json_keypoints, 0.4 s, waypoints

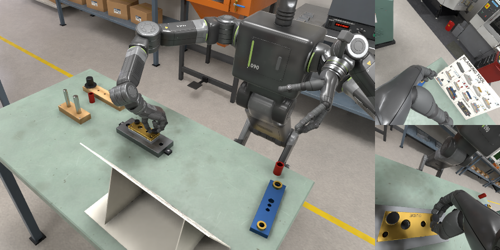R 444 -242 70, 0 0 -100, -89 46 0, 14, tips 15 32 124, 24 60 125, 6 62 125, -10 40 63, -21 40 56. L 405 215 369, 56 -68 -47, -55 -73 40, 96, tips 15 12 123, 21 -106 124, 4 -106 125, -13 -107 122, -28 -104 102. Base. Camera 1087 369 816, -63 -45 -63, -61 79 5
{"right": {"points": [444.5, -241.5, 189.6, 459.7, -249.9, 69.6, 429.1, -234.1, 69.6], "thumb": [15.1, 31.7, 123.6], "index": [24.0, 60.3, 125.2], "middle": [5.8, 61.8, 124.9], "ring": [-9.6, 40.1, 62.8], "little": [-20.9, 39.7, 56.4]}, "left": {"points": [337.6, 296.8, 425.4, 373.3, 172.8, 392.2, 437.3, 257.8, 346.1], "thumb": [15.0, 12.0, 123.1], "index": [21.1, -105.6, 124.2], "middle": [4.0, -106.2, 125.3], "ring": [-12.6, -106.9, 121.5], "little": [-28.2, -104.4, 102.2]}, "base": [0.0, 0.0, 0.000]}

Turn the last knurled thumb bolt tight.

{"right": {"points": [443.4, -242.9, 189.6, 445.8, -252.5, 69.6, 441.7, -232.9, 69.6], "thumb": [17.0, 48.8, 117.7], "index": [22.1, 51.1, 122.1], "middle": [5.8, 52.7, 120.9], "ring": [-9.6, 40.1, 58.8], "little": [-20.8, 40.0, 53.6]}, "left": {"points": [337.0, 296.2, 426.0, 372.8, 172.1, 392.9, 436.8, 257.2, 346.7]}, "base": [-0.2, 0.1, 0.000]}
